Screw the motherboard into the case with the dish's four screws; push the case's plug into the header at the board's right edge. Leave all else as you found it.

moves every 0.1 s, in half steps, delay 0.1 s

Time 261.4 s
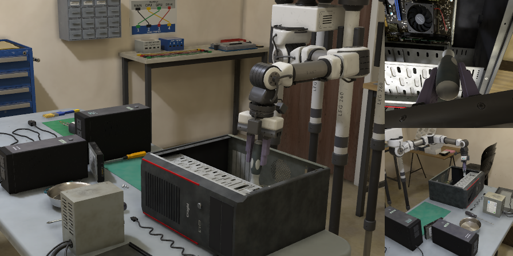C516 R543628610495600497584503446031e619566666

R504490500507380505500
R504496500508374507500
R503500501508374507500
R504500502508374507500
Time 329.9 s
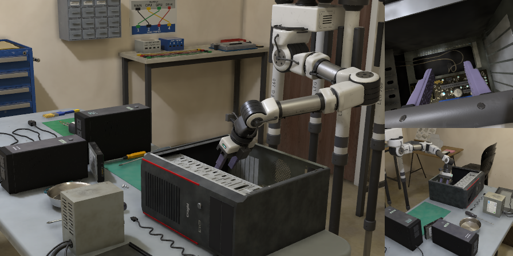C516 R525654671469587539579500562051e629581670

Re467392487
R497498499e460392491
Re453400495
Re451410498
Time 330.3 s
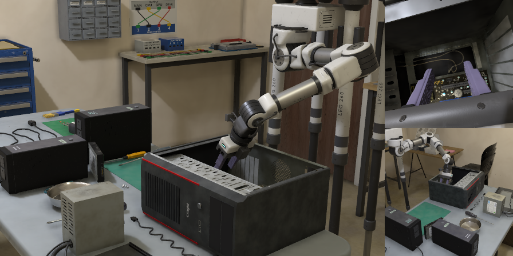C516 R525655671469587539579500562051e624565668

Re448418502
R498500501e445426504
Re444432507
Re445438509
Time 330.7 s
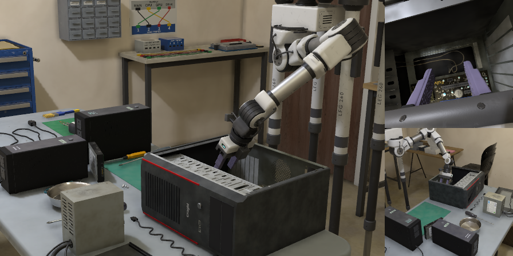C516 R525655671469587539579500562051e611545668

Re443444510
Re443448512
Re441454513
R498500501e445460513
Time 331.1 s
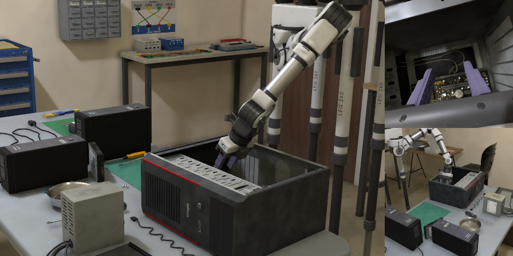C516 R526655671469587539579500562051e602537670

Re464474509
hold
R500500500
hold
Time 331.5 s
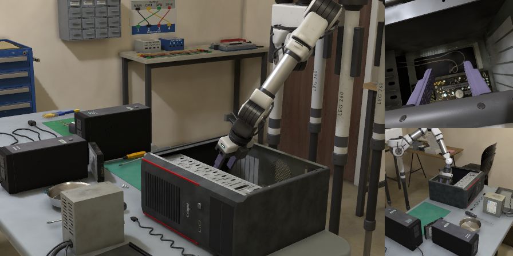C516 R525654671469587539579500562051e595532672

hold
R499520503504502502470
R496540505506506506500e519556473
R496554505508508507500e527578466
R493552504508508507500e526582469
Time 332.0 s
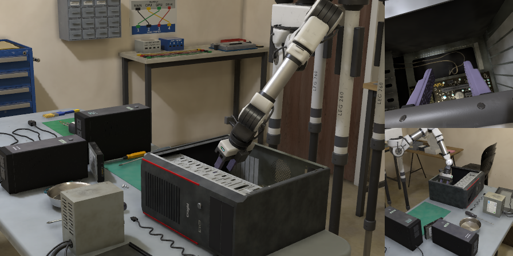C516 R525659672468585543580500560041e598540668

R493552504508508507500e522580474
R494552506508508507500e524584477
R495548503508508507500e522580483
R498542504506506506500e521572488
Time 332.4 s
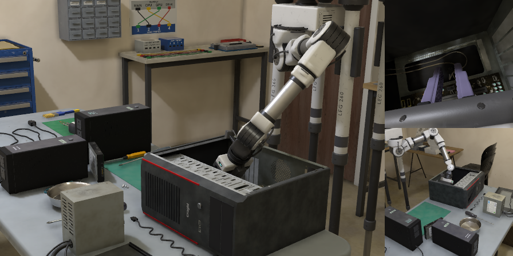C516 R524670673468580550583500555021e602557663

R497524502e515546494
R498510501e508520498
R499500498500500500500e500502500
hold
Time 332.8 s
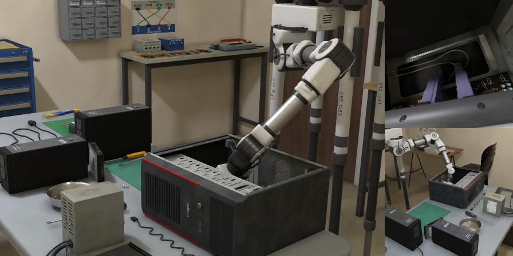C516 R523674674467579552585501553021e604563662

hold
hold
R499510503
R498520504e502526496
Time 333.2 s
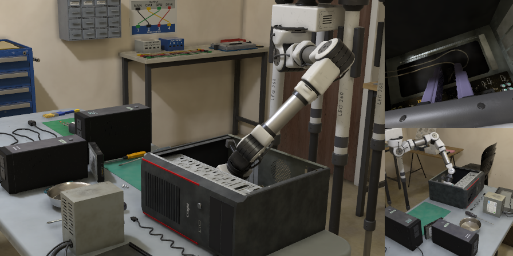C516 R523674674467579552585500553021e604563662

R498522504e505528497
R497516499e509522499
Re504514500
hold
